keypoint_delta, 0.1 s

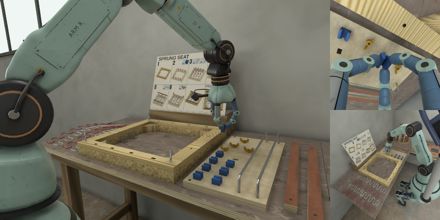R 200 192 718, 10 98 15, 56 -18 81, 19, tips 0 -17 145, 16 8 146, -16 8 146. Base. Camera 283, -1 18 98, 100 4 0

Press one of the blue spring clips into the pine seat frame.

R494500552508497514492502490t500512494i482491490m518491490 B500500500
